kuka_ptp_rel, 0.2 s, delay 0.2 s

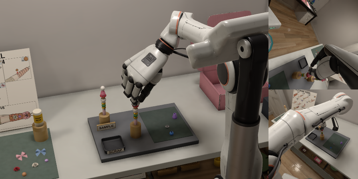R joints 20 2 101 11 100 -163, 540 -17 197, 33 5 -94, -14 99 0, 0, tips 21 51 177, 23 82 179, 9 62 101, -14 58 89, -31 56 81. Torso joints 402. Camera -509 717 1016, 70 -48 -52, -58 -82 -3

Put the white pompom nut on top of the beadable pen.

PTP_REL {A1 -0.01, A2 1.63, A3 -2.43, A4 -0.79, A5 1.37, A6 -0.73}
